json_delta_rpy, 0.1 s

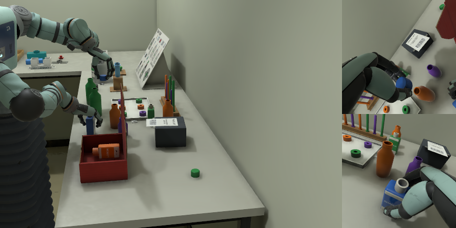R 380 15 825, 1 48 -87, 100 -2 0, 38, tips 12 14 105, 18 64 105, 3 65 105. L 432 56 1001, 0 0 -100, -100 6 0, 21, tips 13 -21 105, 18 -54 106, 3 -55 105. Base. Camera 690 -1424 1383, 0 94 -34, 100 0 0

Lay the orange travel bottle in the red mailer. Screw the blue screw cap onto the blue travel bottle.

{"right": {"position": {"x": 0.6, "y": -0.2, "z": -0.1}, "rotation": {"roll": 6.1, "pitch": -0.1, "yaw": -0.1}}, "left": {"grip": 0.07}}
